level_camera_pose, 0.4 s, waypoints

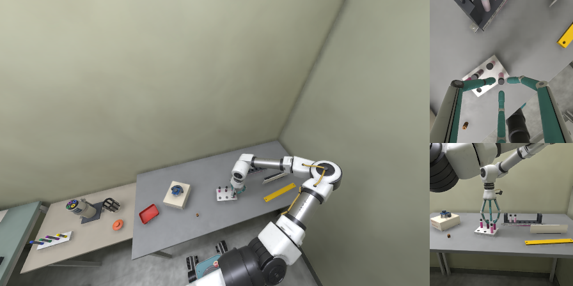R 133 956 393, 0 100 0, 48 0 -88, 31, tips 0 -22 199, 19 11 199, -19 11 199. Base. Camera 1060, 0 75 66, 100 0 0
R533739348500600500548500412031t500500500i500500500m500500500 B500500500

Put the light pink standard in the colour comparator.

R533744348500600500548500412022t500504500i496498500m505497500
